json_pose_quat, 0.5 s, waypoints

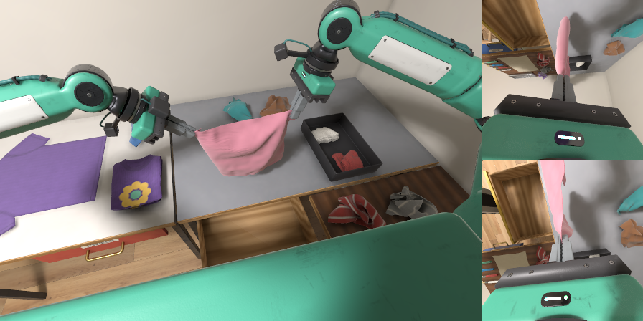R 509 -240 1140, 0 21 -98, 100 3 0, 2. L 502 34 1135, 2 -70 -71, 97 -17 19, 2. Base. Head -12 54. Camera 127 -16 1507, 57 -12 -81, -21 -98 0
{"right": {"position": [0.509, -0.240, 1.140], "rotation": [0.074, -0.694, -0.713, -0.075], "gripper": 0.002}, "left": {"position": [0.502, 0.034, 1.135], "rotation": [0.306, 0.730, 0.568, -0.227], "gripper": 0.002}, "base": [0.000, 0.000, 0.000], "head": [-0.211, 0.942]}

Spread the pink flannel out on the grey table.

{"right": {"gripper": 0.003}, "left": {"gripper": 0.003}}
